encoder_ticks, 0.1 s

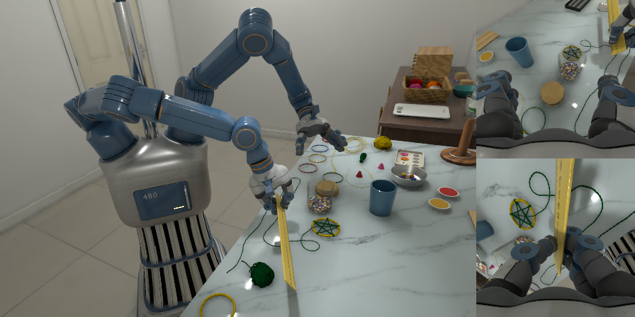R joints -27 81 33 61 124 -48 1, 477 315 85, 15 32 -93, -31 -88 -35, 0, tips 0 -7 115, 15 11 119, -15 11 120. L joints 15 42 -73 122 -77 -87 118, 331 510 150, 85 -9 -52, -10 -99 0, 115, tips 0 70 116, 15 -68 118, -15 -68 118. Torso joints 117. Camera 1076 70 555, -87 20 -45, 27 96 -8
1738,2967,2427,2739,3457,1502,2062,0,0,-7,115,15,11,119,-15,11,120,2222,2525,1217,3435,1177,1053,3387,115,0,70,116,15,-68,118,-15,-68,118,117

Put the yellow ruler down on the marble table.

1737,3031,2446,2659,3478,1461,2007,0,1,16,94,15,-15,100,-16,-15,98,2230,2547,1251,3438,1189,1047,3357,114,0,70,116,16,-67,118,-15,-68,118,117
